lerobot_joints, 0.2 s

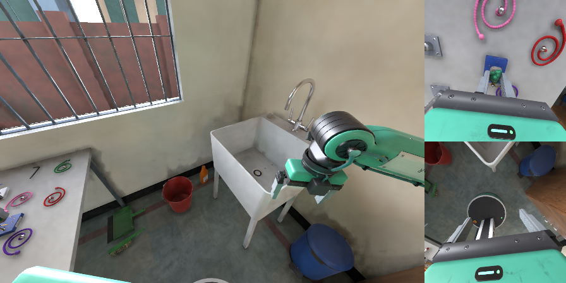R joints 88 52 -69 137 -77 104 -94, 377 -195 302, 0 0 -100, 0 -100 0, 110. L joints 79 94 -110 53 110 -66 -13, 290 908 65, 0 0 -100, 53 -85 0, 26. Torso joints 622. Base. Camera 139 13 665, 78 9 -63, 12 -99 0
{"right_j1.pos": 87.8, "right_j2.pos": 51.8, "right_j3.pos": -69.5, "right_j4.pos": 136.9, "right_j5.pos": -77.0, "right_j6.pos": 103.7, "right_j7.pos": -93.6, "right_grip.pos": 100, "left_j1.pos": 78.8, "left_j2.pos": 93.9, "left_j3.pos": -109.6, "left_j4.pos": 53.0, "left_j5.pos": 110.2, "left_j6.pos": -66.5, "left_j7.pos": -13.4, "left_grip.pos": 24, "t1.pos": 621.8, "forward.pos": 0.0, "left.pos": 0.0, "turn_left.pos": 0.0}

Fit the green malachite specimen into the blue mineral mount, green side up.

{"right_j1.pos": 87.8, "right_j2.pos": 51.9, "right_j3.pos": -69.5, "right_j4.pos": 136.9, "right_j5.pos": -77.0, "right_j6.pos": 103.7, "right_j7.pos": -93.6, "right_grip.pos": 100, "left_j1.pos": 77.1, "left_j2.pos": 92.5, "left_j3.pos": -111.6, "left_j4.pos": 51.7, "left_j5.pos": 113.4, "left_j6.pos": -64.0, "left_j7.pos": -14.5, "left_grip.pos": 0, "t1.pos": 621.8, "forward.pos": 0.0, "left.pos": 0.0, "turn_left.pos": 0.0}
